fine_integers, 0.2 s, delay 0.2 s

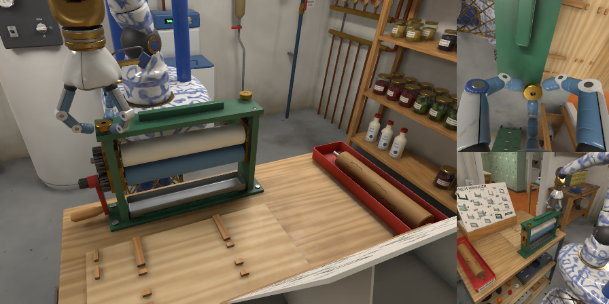R 444 -137 244, 0 0 -100, 94 -35 0, 35, tips 0 -26 132, 22 13 132, -22 13 133. Base. Camera 987 -125 519, -77 34 -54, 39 92 2
44373,-13749,24402,25801,17905,-90,3544,0,-2580,13231,2219,1284,13239,-2237,1269,13266,0,0,0

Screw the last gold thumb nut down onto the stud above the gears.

44441,-13777,24391,15992,27059,-179,3552,0,-2535,13193,2243,1301,13252,-2235,1269,13230,2,1,0
